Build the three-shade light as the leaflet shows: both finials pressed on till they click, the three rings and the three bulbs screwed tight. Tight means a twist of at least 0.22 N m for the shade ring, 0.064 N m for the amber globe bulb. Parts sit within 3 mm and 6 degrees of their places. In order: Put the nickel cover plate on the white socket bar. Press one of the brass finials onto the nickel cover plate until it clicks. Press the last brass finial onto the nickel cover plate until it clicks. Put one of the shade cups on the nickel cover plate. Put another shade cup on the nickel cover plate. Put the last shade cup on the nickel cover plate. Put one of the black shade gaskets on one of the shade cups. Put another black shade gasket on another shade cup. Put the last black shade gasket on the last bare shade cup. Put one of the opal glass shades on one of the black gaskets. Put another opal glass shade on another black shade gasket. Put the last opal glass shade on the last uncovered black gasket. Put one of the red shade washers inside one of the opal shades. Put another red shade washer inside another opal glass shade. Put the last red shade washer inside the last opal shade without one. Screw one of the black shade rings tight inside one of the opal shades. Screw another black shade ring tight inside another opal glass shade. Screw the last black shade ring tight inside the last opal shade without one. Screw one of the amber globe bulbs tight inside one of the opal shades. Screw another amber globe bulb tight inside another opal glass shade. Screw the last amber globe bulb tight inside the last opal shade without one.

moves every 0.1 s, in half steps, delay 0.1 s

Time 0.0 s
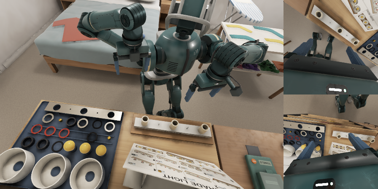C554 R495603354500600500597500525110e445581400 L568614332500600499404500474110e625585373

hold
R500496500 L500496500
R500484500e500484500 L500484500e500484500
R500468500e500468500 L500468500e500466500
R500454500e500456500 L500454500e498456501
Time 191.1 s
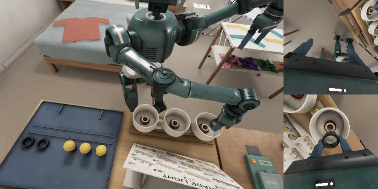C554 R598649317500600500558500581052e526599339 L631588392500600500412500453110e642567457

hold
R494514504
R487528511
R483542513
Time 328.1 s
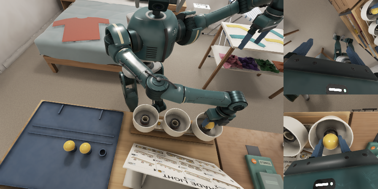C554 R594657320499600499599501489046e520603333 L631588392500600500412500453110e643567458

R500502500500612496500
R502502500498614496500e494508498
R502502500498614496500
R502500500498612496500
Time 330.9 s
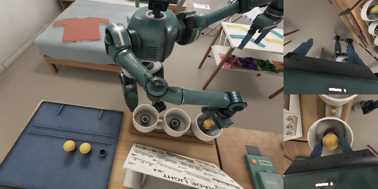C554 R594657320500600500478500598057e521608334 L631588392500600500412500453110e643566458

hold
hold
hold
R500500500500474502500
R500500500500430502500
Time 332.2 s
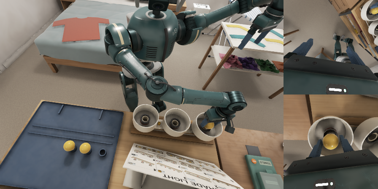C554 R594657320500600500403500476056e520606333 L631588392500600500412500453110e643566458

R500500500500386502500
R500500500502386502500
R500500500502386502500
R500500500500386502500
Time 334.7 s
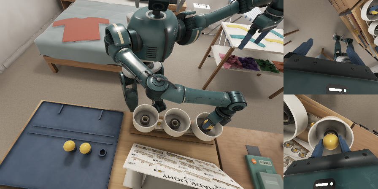C554 R594657320500600499587500550047e520603333 L631588392500600500412500453110e643567458

R500500500500602498500
R500500500500612496500
R500500500498612496500
R500500500498612496500e500510498
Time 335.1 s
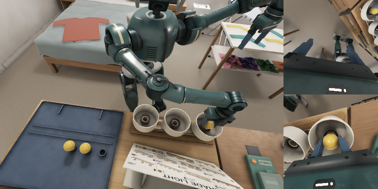C554 R594658320499600500598501479047e520603333 L631588392500600500412500453110e643567458

R500500500498614496500
R502500500498614496500
R500500500498612496500
R500500500496612496500
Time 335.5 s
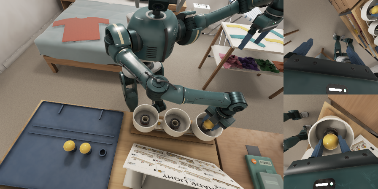C554 R594658320499600501540501409047e520604334 L631588392500600500412500453110e643567458

R500500500496614496500
R500500500496614496500
R500500500498614498500
R500500500498612498500
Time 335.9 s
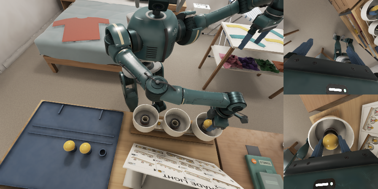C554 R594658320500600500469500405046e520605333 L631588392500600500412500453110e643567458

R500500500498612498500
R500498500498614498500
R500498500498614500500
R500498500500614498500
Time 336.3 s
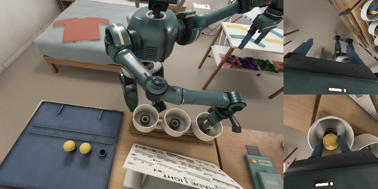C554 R594658320500600500409500460046e520606333 L631588392500600500412500453110e643567458

R500498500500614498500e502508502
R500498500498612498500
R500498500498612498500
R502498500498614496500
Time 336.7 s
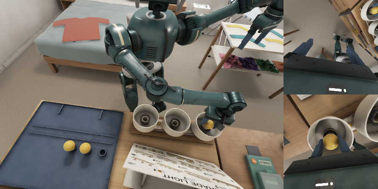C554 R594658320499600500409499541046e520607334 L631588392500600500412500453110e643567458

R502498500498614496500
R502498500498614496500
R502500500498588496500
R502498500498544498500
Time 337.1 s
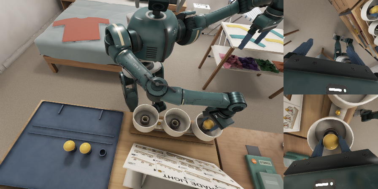C554 R594658320499600500468500595047e521608334 L631588392500600500412500453110e643567458

hold
hold
R502498500498498498514
R502498500498498498510
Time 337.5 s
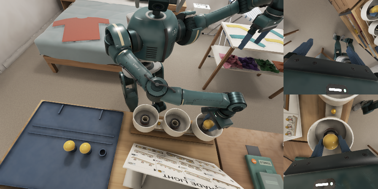C554 R594658320499600500478500598046e521608334 L631588392500600500412500453110e643567458

R500500500
R498502500500500500500
R498502500500492500500
R500500500500454502500
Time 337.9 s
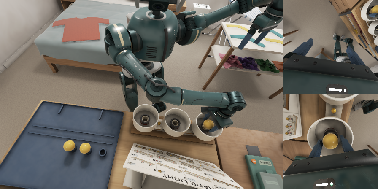C554 R594658320500600500477500597056e520608334 L631588392500600500412500453110e643567458

R500500500500412502500
R500500500502392502500
R500500498502388502500
R500500498500386502500
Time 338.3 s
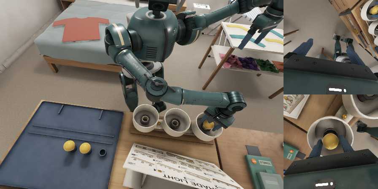C554 R594658320500600500424500565056e520607334 L631588392500600500412500453110e643567458

R500500500500386502500
R500500500500386502500
R500500500502386502500
R500500500502386502500
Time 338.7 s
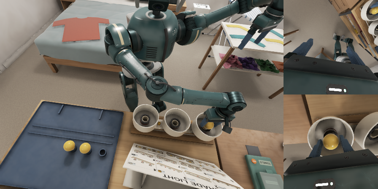C554 R594658320500600500401500487056e520606333 L631588392500600500412500453110e643567458

R500500500500388502500
R500500500500388502500
R500500500500386502500
R500498500502386502500
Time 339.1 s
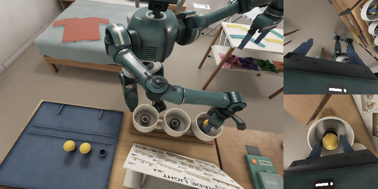C554 R594658320500600500443500418056e520605333 L631588392500600500412500453110e643567458

R500498500502388502500
R500500500500388502500
R500502500500386502500e500504500
R500500500502386502500
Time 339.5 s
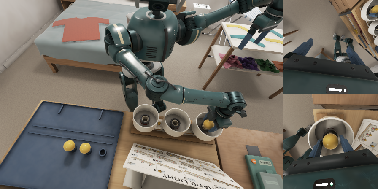C554 R594658320500600499523499403056e520604333 L631588392500600500412500453110e643567458

R500500500502386502500
R500500500500386502500
R500500500500388502500
R500500500502388502500
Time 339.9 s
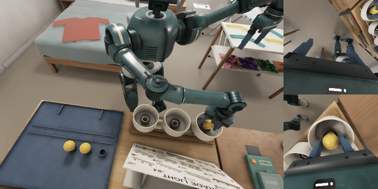C554 R594658320500600499588500453056e520604333 L631588392500600500412500453110e643567458

R500500500502386502500
R500500500500386502500
R500500500500394502500
R500500500500434502500
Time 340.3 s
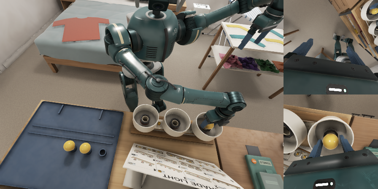C554 R594658320500600500594500533056e520603333 L631588392500600500412500453110e643567458

R500500500500476502500
hold
hold
R500500500500500500497
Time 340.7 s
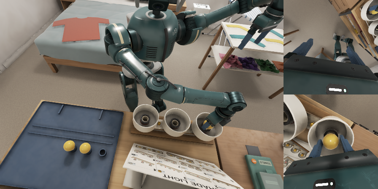C554 R594658320500600500586500551056e520603333 L631588392500600500412500453110e643567458

hold
R500500500500500500497
hold
R500500500500500500497
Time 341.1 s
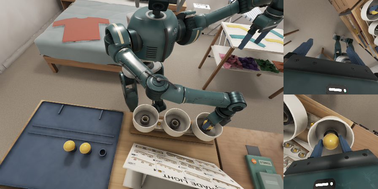C554 R594658320500600500586500551051e520603333 L631588392500600500412500453110e643566458

hold
R500500500500500500497
hold
R500500500500508500497
R500500500500546498500
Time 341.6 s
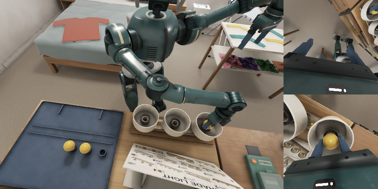C554 R594658320500600500586500551047e520603333 L631588392500600500412500453110e643566458

R500500500500588498500
R500500500500610498500
R500500500498614498500
R500500500498614496500
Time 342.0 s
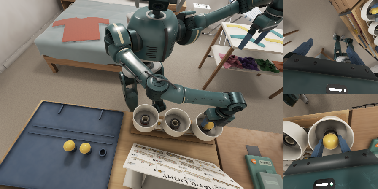C554 R594658320499600500598501479047e520603333 L631588392500600500412500453110e643566458

R500500500498612496500
R500500500500612496500e500508498
R500500500500614498500
R502500500498614498500
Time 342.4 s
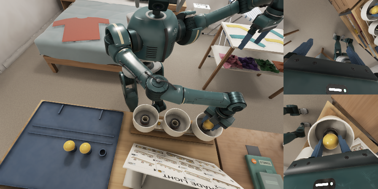C554 R594658320500600500559500419047e520604333 L631588392500600500412500453110e643567458

R502500500498614498500
R502500500498614496500
R502500500498612496500
R502500500498612498500
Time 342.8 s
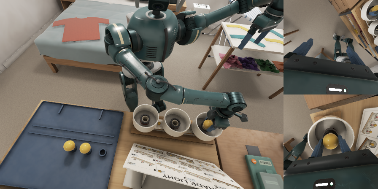C554 R594658320500600500479500402047e520605334 L631588392500600500412500453110e643567458

R500500500498614498500
R500500500498614498500e500510500
R502500500498614498500
R502500500498614498500
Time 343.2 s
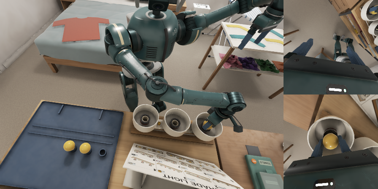C554 R594658320500600500413500450047e520606333 L631588392500600500412500453110e643567458

R500500500498612498500
R500500500500612498500
R500502500500616498507
R500502500500616498500
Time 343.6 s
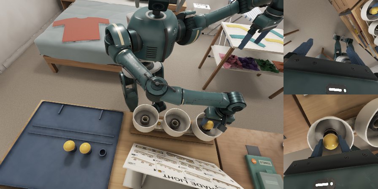C554 R594658320500600499405500530048e520607334 L631588392500600500412500453110e643567458

R500502500498616498500
R500502500498616498500
R502502502500608498500
R502500502500568498500
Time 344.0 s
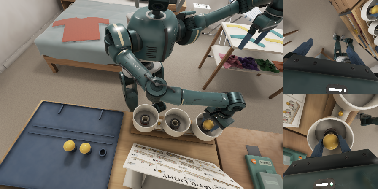C554 R594658320500600499459500591048e520608334 L631587392500600500412500453110e643567458

R502500500500526498500
R500500500
R500500500500500500507
hold
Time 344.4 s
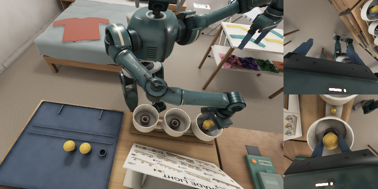C554 R594659320500600500478500598047e520608334 L631588392500600500412500453110e643567458

hold
R500500500500500500500
hold
hold
R500500500500500500521
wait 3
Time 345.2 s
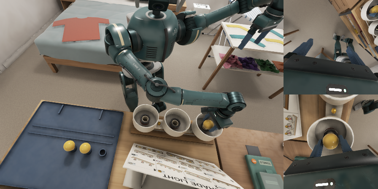C554 R594659320500600500478500598056e520608334 L631588392500600500412500453110e643567458

hold
hold
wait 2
R498484500
R496464500
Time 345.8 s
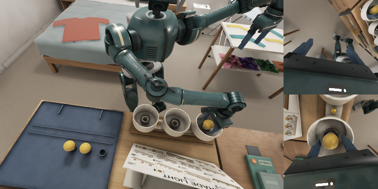C554 R594659320500600500478500598068e520608334 L631588392500600500412500453110e643567458

R488444497
R472434496e478478480
R441444490500496500500e447494462
R412464482500488500500
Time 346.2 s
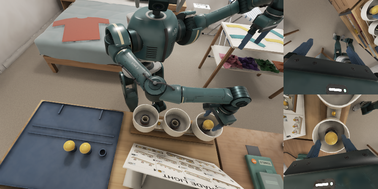C554 R591648320500600500478501597068e518604331 L631588392500600500412500453110e643567458

R396484478502472502500e400500447
R392494478502456502500e396490454
R394500480502442502500e393478462
R394502482502432502500e394482472
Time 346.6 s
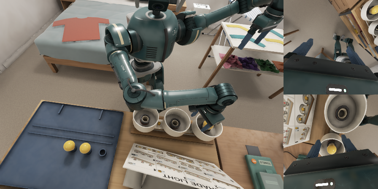C554 R571642315501600499460501591068e497604321 L631587392500600500412500453110e643566458

R392504480502428504500e398496481
R394502480502426504500e397500490
R394502480502428502500
R396500480502428502500
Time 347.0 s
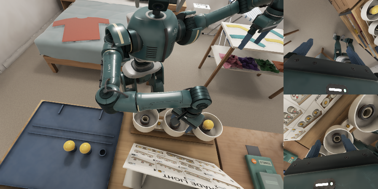C554 R548643311500600499420501559068e475602316 L631588392500600500412500453110e643567458

R396500480502428502500
R396500480502428502500
R394500480502430502500
R396502480502430502500
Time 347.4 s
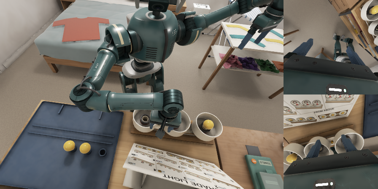C554 R526642306500600499401500510068e453602319 L631587392500600500412500453110e642567458

R396502480502428502500
R396500480502428500500
R396500480500428500500
R396500480500428500500
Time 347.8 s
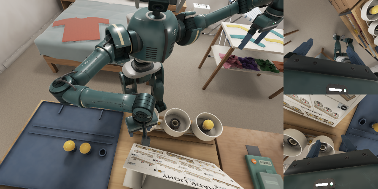C554 R503643302500600500409500459068e434603326 L631588392500600500412500453110e642567458

R396500482502428502500
R396500480502428502500
R396500480500428500500
R396502480500430500500
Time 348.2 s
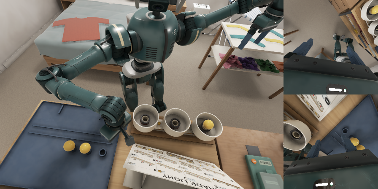C554 R481643298500600500442500419068e419602337 L631588392500600500412500453110e642567458

R396504480500440500500
R396506480500452500500
R398518479500470500500
R406534481500486500500
